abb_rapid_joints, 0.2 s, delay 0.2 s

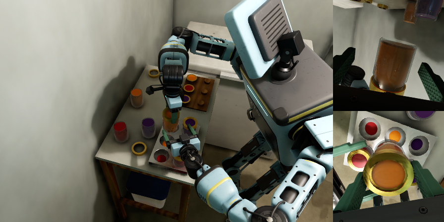R joints 125 24 -84 97 101 -99 -107, 478 -79 254, 1 0 -100, 2 -100 0, 69. L joints 109 39 -103 110 1 14 77, 462 -37 192, 6 -98 -19, 100 6 0, 100. Torso joints 430. Base. Camera 666 602 1054, -16 -65 -74, -97 23 1
T_ROB_R: MoveAbsJ [125.2,24.3,-83.9,97.3,101.0,-99.2,-106.9], vmax, fine, tool0;
T_ROB_R: g_MoveTo 69.4;
T_ROB_L: MoveAbsJ [109.2,39.4,-103.5,110.1,0.9,14.1,76.5], vmax, fine, tool0;
T_ROB_L: g_MoveTo 100.1;
Set_torso [429.8];
Set_base [0.0,0.0,0.0];

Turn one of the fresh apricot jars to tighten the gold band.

T_ROB_R: MoveAbsJ [124.7,22.3,-82.9,98.8,101.1,-99.4,-123.7], vmax, fine, tool0;
T_ROB_R: g_MoveTo 57.7;
T_ROB_L: MoveAbsJ [108.6,34.6,-102.7,108.1,1.3,11.1,76.8], vmax, fine, tool0;
Set_base [0.0,-0.1,0.0];
